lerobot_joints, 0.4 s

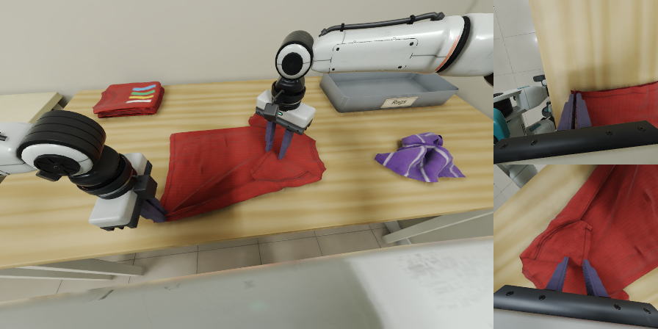R joints 103 33 -106 100 99 -80 -70, 459 -135 41, 0 0 -100, 71 70 0, 36. L joints 96 54 -100 137 89 -84 -8, 305 187 22, 0 0 -100, 100 0 0, 5. Torso joints 271. Base. Head -7 54. Camera 142 -9 430, 58 -7 -81, -12 -99 0
{"right_j1.pos": 103.1, "right_j2.pos": 32.7, "right_j3.pos": -106.0, "right_j4.pos": 99.8, "right_j5.pos": 99.4, "right_j6.pos": -79.9, "right_j7.pos": -70.1, "right_grip.pos": 28, "left_j1.pos": 95.8, "left_j2.pos": 54.2, "left_j3.pos": -99.9, "left_j4.pos": 137.0, "left_j5.pos": 88.6, "left_j6.pos": -83.8, "left_j7.pos": -7.6, "left_grip.pos": 4, "t1.pos": 270.8, "forward.pos": 0.0, "left.pos": 0.0, "turn_left.pos": 0.0, "pan.pos": -6.9, "tilt.pos": 54.4}

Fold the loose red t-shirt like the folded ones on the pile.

{"right_j1.pos": 101.9, "right_j2.pos": 32.4, "right_j3.pos": -106.3, "right_j4.pos": 100.1, "right_j5.pos": 98.2, "right_j6.pos": -78.9, "right_j7.pos": -69.2, "right_grip.pos": 28, "left_j1.pos": 95.8, "left_j2.pos": 54.3, "left_j3.pos": -99.8, "left_j4.pos": 137.0, "left_j5.pos": 88.6, "left_j6.pos": -83.8, "left_j7.pos": -7.7, "left_grip.pos": 5, "t1.pos": 270.7, "forward.pos": 0.0, "left.pos": 0.0, "turn_left.pos": 0.0, "pan.pos": -6.7, "tilt.pos": 54.3}
